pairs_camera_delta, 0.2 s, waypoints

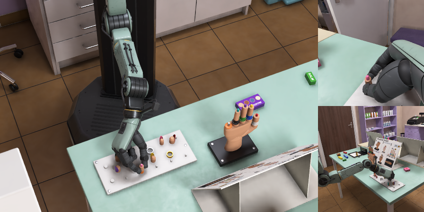R -61 201 1757, 42 85 32, -74 52 -42, 0, tips 19 42 148, 22 70 150, 8 52 83, -13 48 74. Base. Camera 1562, 1 -61 -79

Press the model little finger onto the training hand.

position x=+0 y=-8 z=-10 grip=-1 thumb thumb_x=+2 thumb_y=+12 thumb_z=-4 index index_x=+2 index_y=-12 index_z=-4 middle middle_x=+0 middle_y=+0 middle_z=-3 ring ring_x=+0 ring_y=+0 ring_z=-2
